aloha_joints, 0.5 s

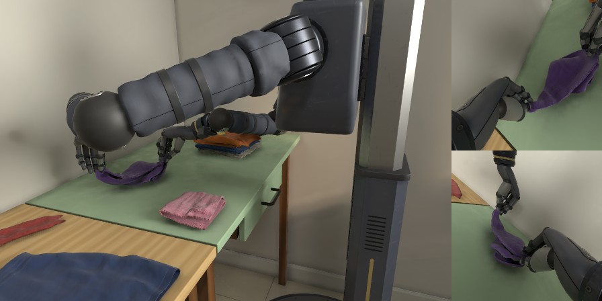R joints 29 22 -65 116 -20 -71 63, 509 6 866, 48 10 -87, 85 19 49, 0, tips 15 37 125, 22 52 126, 4 52 126, -13 47 122, -27 49 109. L joints 68 44 -76 86 75 -50 -2, 616 168 875, 0 0 -100, -74 68 0, 0, tips 15 -48 121, 23 -59 127, 3 -53 125, -12 -49 122, -28 -50 109. Torso joints 684. Base. Camera -70 824 1201, 39 -87 -31, -92 -39 -4
[1.181, 0.763, -1.333, 1.509, 1.315, -0.874, -0.028, 0.00, 0.015, -0.048, 0.121, 0.023, -0.059, 0.127, 0.003, -0.053, 0.125, -0.012, -0.049, 0.122, -0.028, -0.050, 0.109, 0.511, 0.391, -1.138, 2.030, -0.355, -1.246, 1.091, 0.00, 0.015, 0.037, 0.125, 0.022, 0.052, 0.126, 0.004, 0.052, 0.126, -0.013, 0.047, 0.122, -0.027, 0.049, 0.109, 0.684, 0.000, 0.000, 0.000]

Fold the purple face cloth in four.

[1.181, 0.763, -1.333, 1.509, 1.315, -0.874, -0.028, 0.00, 0.021, -0.078, 0.102, 0.020, -0.032, 0.114, 0.005, -0.043, 0.119, -0.012, -0.050, 0.122, -0.028, -0.051, 0.109, 0.568, 0.400, -1.119, 2.064, -0.196, -1.295, 1.025, 0.00, 0.022, 0.084, 0.098, 0.018, 0.025, 0.113, 0.005, 0.039, 0.118, -0.013, 0.047, 0.122, -0.028, 0.050, 0.109, 0.684, 0.000, 0.000, 0.000]
